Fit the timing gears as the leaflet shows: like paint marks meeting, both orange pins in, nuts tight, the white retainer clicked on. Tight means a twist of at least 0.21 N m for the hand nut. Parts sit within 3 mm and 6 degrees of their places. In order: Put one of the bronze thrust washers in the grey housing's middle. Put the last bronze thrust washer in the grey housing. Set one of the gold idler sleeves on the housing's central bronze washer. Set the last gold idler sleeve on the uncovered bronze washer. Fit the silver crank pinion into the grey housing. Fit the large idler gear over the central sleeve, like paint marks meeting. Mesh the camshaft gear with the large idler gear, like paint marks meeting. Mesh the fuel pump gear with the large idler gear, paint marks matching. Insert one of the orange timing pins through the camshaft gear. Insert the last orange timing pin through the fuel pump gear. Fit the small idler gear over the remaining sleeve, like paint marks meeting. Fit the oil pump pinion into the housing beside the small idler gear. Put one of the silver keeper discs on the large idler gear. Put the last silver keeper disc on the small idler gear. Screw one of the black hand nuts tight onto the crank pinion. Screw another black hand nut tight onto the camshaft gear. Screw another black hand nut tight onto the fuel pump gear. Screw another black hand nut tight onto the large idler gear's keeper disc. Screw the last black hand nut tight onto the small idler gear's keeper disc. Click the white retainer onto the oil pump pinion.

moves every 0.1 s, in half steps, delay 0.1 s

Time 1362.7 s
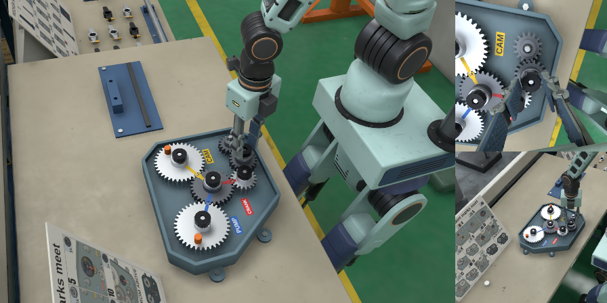C549 R524679410500600500572500570033e570535416

hold
hold
hold
hold
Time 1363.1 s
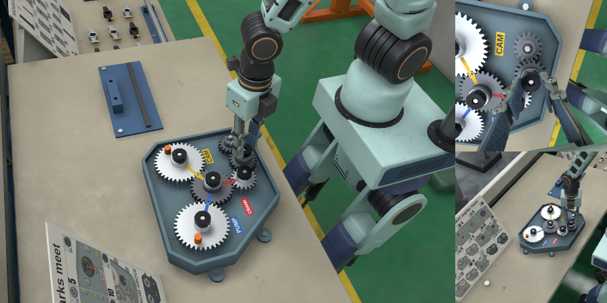C549 R524679410500600500572500570031e570535416

hold
hold
hold
R500500500500500500514
R500500500500500500509
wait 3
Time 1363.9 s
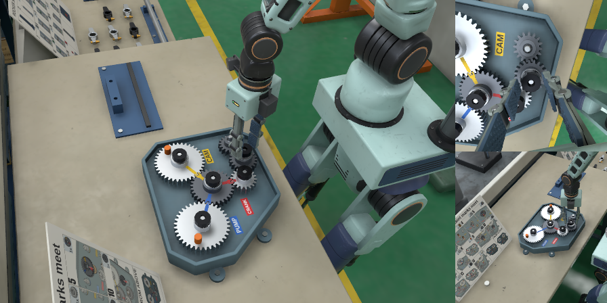C549 R524679410500600500572500570040e570535416

hold
hold
hold
R500500500500500500478
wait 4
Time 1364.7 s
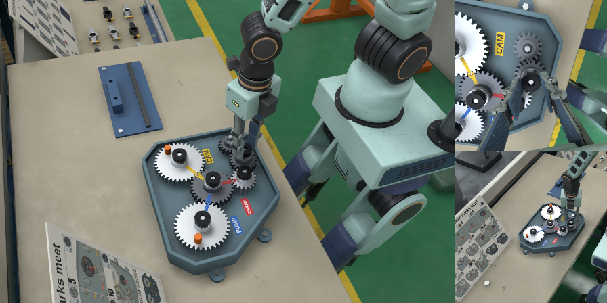C549 R524679410500600500572500570032e570535417

hold
hold
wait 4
R500500500500500500514
R500500500500500500509
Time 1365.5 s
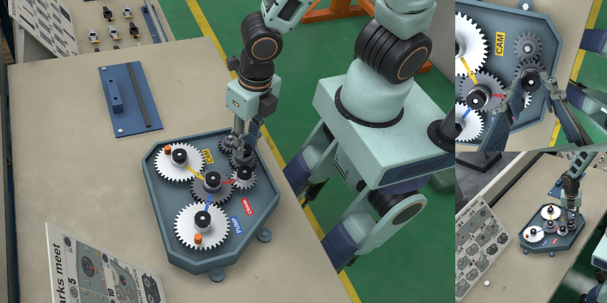C549 R524679410500600500572500570031e570535416

hold
hold
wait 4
R500500500500500500478
hold
